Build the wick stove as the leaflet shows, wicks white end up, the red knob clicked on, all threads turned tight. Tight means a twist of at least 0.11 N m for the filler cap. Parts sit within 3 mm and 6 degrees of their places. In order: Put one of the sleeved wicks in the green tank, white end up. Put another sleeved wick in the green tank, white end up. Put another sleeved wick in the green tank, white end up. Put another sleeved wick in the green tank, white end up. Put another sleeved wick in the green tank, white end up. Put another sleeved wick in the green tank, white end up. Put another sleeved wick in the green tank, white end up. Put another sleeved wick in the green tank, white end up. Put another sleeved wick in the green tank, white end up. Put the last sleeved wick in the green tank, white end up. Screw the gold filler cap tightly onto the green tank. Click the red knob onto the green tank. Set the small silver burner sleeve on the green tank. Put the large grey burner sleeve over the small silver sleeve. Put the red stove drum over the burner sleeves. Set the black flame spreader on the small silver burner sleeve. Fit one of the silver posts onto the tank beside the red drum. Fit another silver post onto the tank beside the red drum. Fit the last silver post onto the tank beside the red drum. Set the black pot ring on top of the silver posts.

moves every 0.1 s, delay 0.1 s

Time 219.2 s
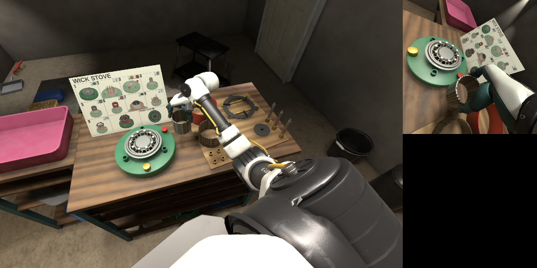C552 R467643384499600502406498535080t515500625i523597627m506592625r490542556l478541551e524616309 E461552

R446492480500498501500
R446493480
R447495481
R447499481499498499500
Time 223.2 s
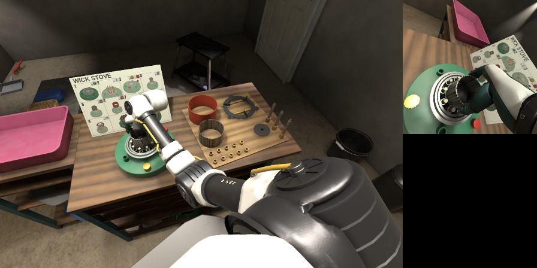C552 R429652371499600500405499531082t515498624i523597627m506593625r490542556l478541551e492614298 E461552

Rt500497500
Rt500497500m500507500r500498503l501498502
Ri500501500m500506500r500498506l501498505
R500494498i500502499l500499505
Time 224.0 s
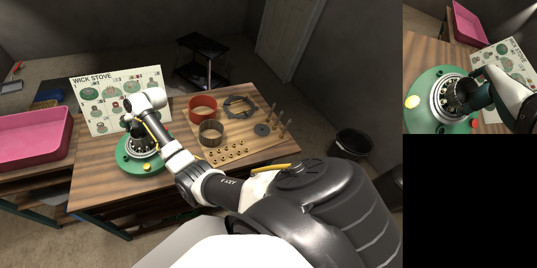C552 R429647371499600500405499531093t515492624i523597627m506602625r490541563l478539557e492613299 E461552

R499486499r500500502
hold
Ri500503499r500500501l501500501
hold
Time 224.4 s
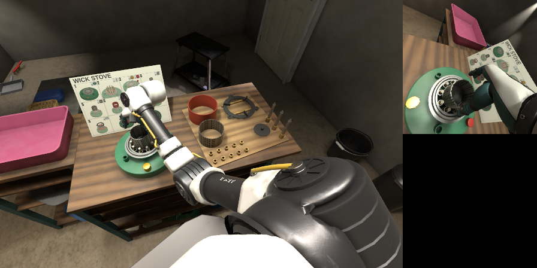C552 R429643371499600500405499531095t515492624i524600626m506602625r490540565l478539559e491613300 E461552

hold
Rt500497499i500505498m500501500r500500501
Rt500489496i499515493m500508497r500500509l500500502
Rt500481490i498523487m499518491r498517537l500503523
Rt499478486i498525483m498520488r494556547l495530544
Rt498484487i499516486m498518487r497583526l489570532
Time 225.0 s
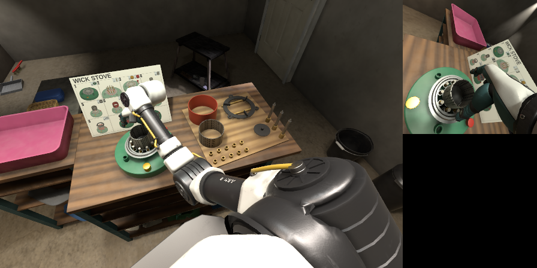C552 R429643371499600500405499531096t515481620i522613621m506611621r490541582l480538567e491613300 E461552

Rt501492492i499509492m499512491r500569499l491580498
Rt501496496l496549483
Ri500501499r501512493l500518484
R501498499t500502502i500496503m500497503r500499502l502502498
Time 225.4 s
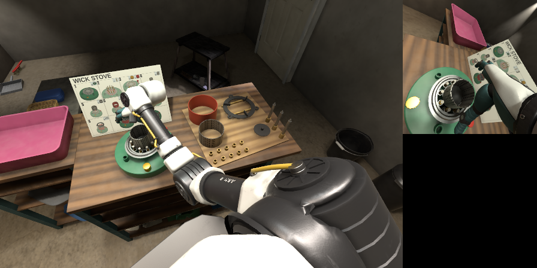C552 R429643371499600500405499531096t515464607i521630607m504630608r487626607l469619590e491613300 E461552

R509497502t500502501i500498501m500499500
R521497506499500500500t500505503i500497502m500499500r500497503
R536501511t500503503i500498503m500497503
R549506515t500503502i500499501m500499501
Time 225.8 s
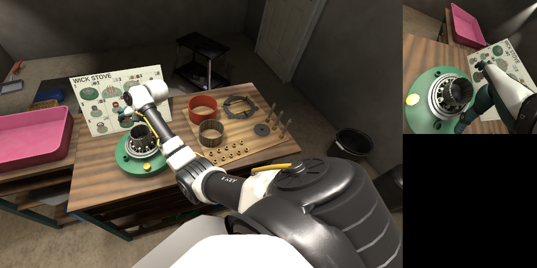C552 R432643373499600500405499531096t515466608i521627609m504629609r487626609l471621588e494613301 E461552

R557511518t500499500i500498502m500499502
R560513518t500501500i500498501
R559514516t500506504i500495503m500498501
R559515515t500500501i500499500m500499500
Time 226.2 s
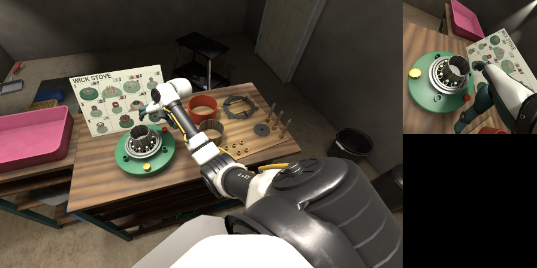C552 R452647379499600499405499531096t515468610i521625611m504627611r487626609l471621588e511617306 E461552

R559517514t500502502i500499501m500498501
R560518514t500497498i500503499m500499501
R560518513
R561517512
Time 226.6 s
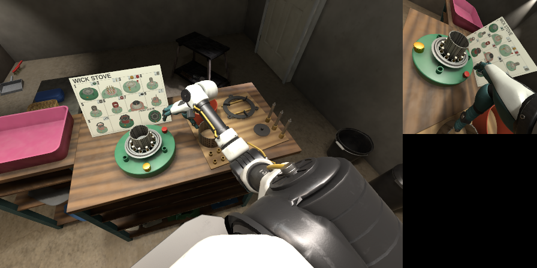C552 R477654386499600499405499531096t515470612i521624612m504625613r487626609l471621588e537615310 E461552

R559516511500500499500
R556515510
R545513508
R533512505501500500500
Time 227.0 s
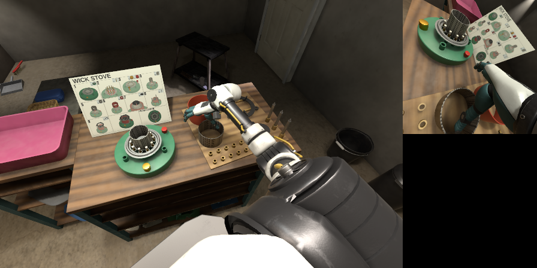C552 R497660390500600499405500531096t515469611i521625612m504625613r487626609l471621588e549610311 E461552

R518508502
hold
R501499499
hold
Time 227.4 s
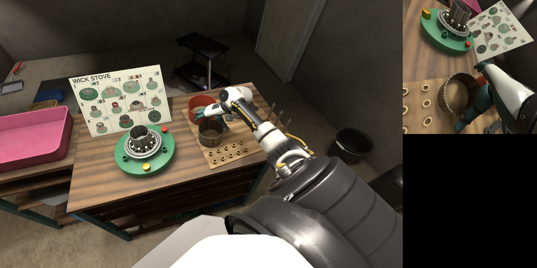C552 R506664392499600499405500531096t515469611i521625612m504625613r487626609l471621588e555608312 E461552

hold
R499504499
R500510499501501499500
R499515499
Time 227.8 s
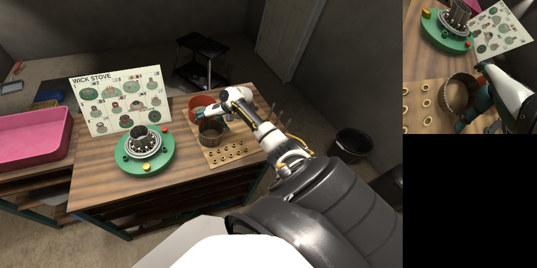C552 R506666392500600500405500531096t515469611i521625612m504625613r487626609l471621588e554608311 E461552

R500515499
R499514499
R500511499
R499507498
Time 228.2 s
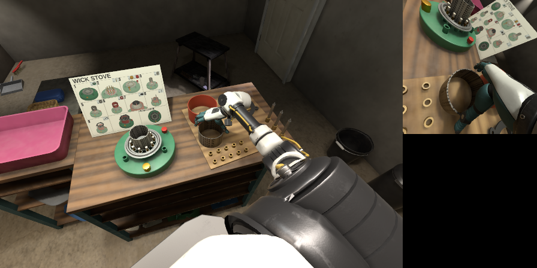C552 R506672392500600500405500532096t515469611i521625612m504625613r487626609l471621588e551610311 E461552

hold
hold
Rt500503503i500493505m500496504r500495504l501495505
Rt500504503
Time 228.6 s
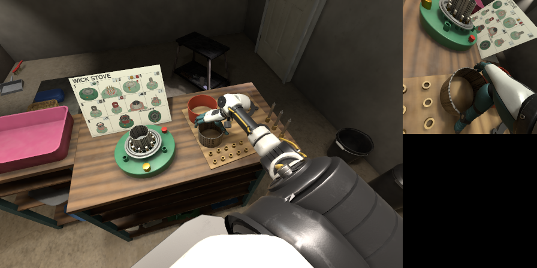C552 R506673392500600500405500532096t515469611i521625612m504625613r487626609l471621588e550610311 E461552

Ri500493505m500495504r500495504l501495504
Rt500503502i500494504m500494504r500495504l500496504
Ri500499501m500494504r500495503l500496503
Rt500497498m500495504r500495503l500496504
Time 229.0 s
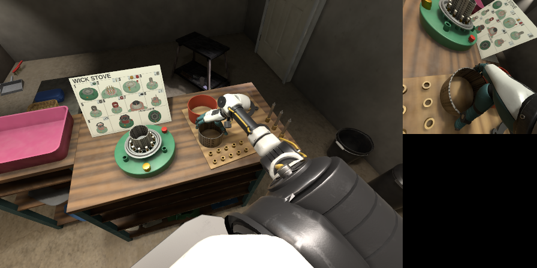C552 R506673392500600500405500532096t515473614i521618617m504619618r487619614l472615594e551610311 E461552

Ri500500499m500495503r500495503l500495503
Rt500499499i500497501m500499500r500494504l500495504
Rt500508504i500494503m500498499l500497502
Rt500513507i500492504m500497500
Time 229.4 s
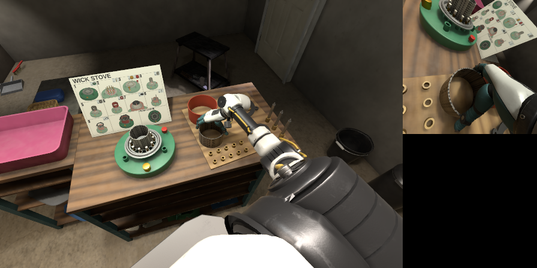C552 R506673392500600500405500532096t515471613i521616618m504614621r488612619l472608600e551610311 E461552

Rt500515506i500490504m500495501
Rt500512504m500495501
Rt500511504i500488505m500492503r500498501l500501500
Ri499487505m500491502r500497502
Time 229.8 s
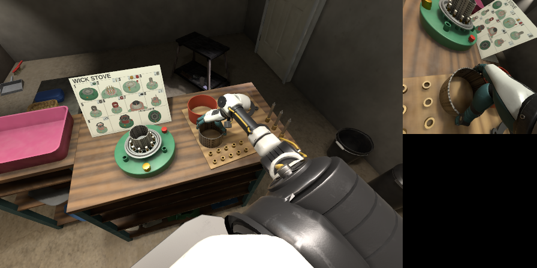C552 R506673392500600500405500532096t516479618i521616618m504614621r488610620l472604602e551610311 E461552

Rt498509503i499486505m500491502r500497501
Rt498509503m500491502r500496501
R497494499i500488505r500495501
R492485498t497508502r501497501
